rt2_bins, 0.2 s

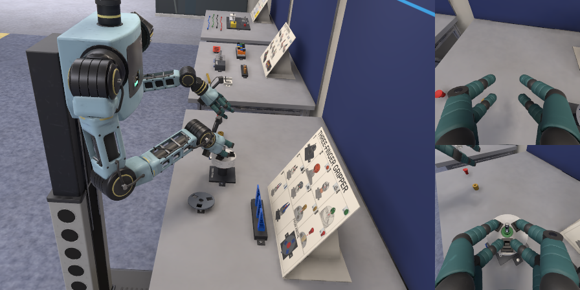R 383 140 130, 38 68 -63, 87 -49 0, 27, tips 19 -22 131, 19 22 131, -19 12 129, -19 -14 130. L 400 393 166, 73 14 -67, 19 -98 1, 37, tips 19 27 131, 19 -27 131, -19 -27 131, -19 27 131. Base. Camera 341 -1059 837, 2 87 -50, 100 1 6

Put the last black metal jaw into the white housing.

0 127 128 124 128 128 128 192 128 128 128 128 128 128 128 128 128 128 128 128 128 128 128 128 128 128 170 128 128 128 128 128 128 128 128 128 128 128 128 128 128 128
